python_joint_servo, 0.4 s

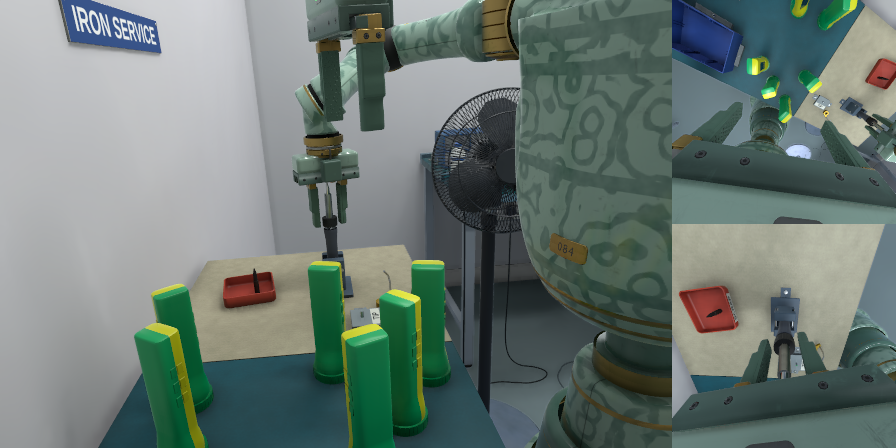R joints 94 78 -109 124 104 -87 162, 353 -360 145, 1 0 -100, -100 -1 -1, 38. L joints 121 8 -98 92 147 -103 113, 411 -26 359, 0 0 -100, 0 -100 0, 110. Torso joints 370. Base. Camera 564 434 400, -26 -92 -31, -95 29 -7
right.servo_j([1.643, 1.369, -1.895, 2.162, 1.809, -1.525, 2.827])
right.gripper.move(0.038)
left.servo_j([2.105, 0.134, -1.716, 1.598, 2.564, -1.792, 1.972])
left.gripper.move(0.110)
torso.move(0.370)
base.move(0.000, 0.000, 0.000)

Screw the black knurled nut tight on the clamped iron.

right.servo_j([1.587, 1.370, -1.831, 2.159, 1.817, -1.544, 1.970])
